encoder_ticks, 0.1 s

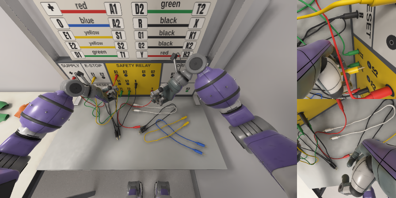R joints 59 29 -35 103 86 -98 112, 402 -10 1015, -45 86 -22, 21 -14 -97, 11, tips 17 29 107, 17 65 107, 7 43 74, -10 40 66. L joints 38 44 -21 102 71 -64 138, 524 166 943, 49 -86 -17, 0 -20 98, 1, tips 17 -35 107, 19 -56 108, 7 -45 62, -10 -44 55. Torso joints 480. Base. Head 0 52. Camera 136 0 1363, 62 0 -79, 0 -100 0
2715,2383,1653,3223,3031,936,3320,11,17,29,107,17,65,107,7,43,74,-10,40,66,2485,2552,1804,3213,2860,1314,3616,1,17,-35,107,19,-56,108,7,-45,62,-10,-44,55,480,0,0,2048,2048,2640

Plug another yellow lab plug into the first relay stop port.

2715,2383,1653,3223,3031,936,3320,11,18,28,107,18,66,108,7,43,74,-10,40,66,2493,2551,1798,3205,2861,1306,3611,0,18,-46,101,21,-45,102,7,-45,62,-10,-44,56,480,0,0,2048,2048,2639
